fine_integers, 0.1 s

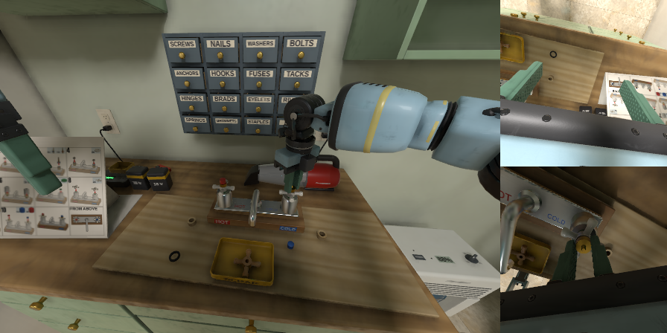R 573 -61 149, 0 0 -100, 63 -78 0, 21. L 321 345 323, 0 0 -100, 0 100 0, 110. Base. Head 7 32. Camera 189 11 452, 84 11 -54, 12 -99 0
57334,-6149,14854,29603,10470,-39,2085,32073,34478,32301,-25,31406,-3,11000,0,0,0,1249,5669

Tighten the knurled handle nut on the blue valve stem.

57342,-6250,14854,31242,3040,29,0,32085,34467,32294,-25,31406,-9,11000,1,-22,0,1257,5659
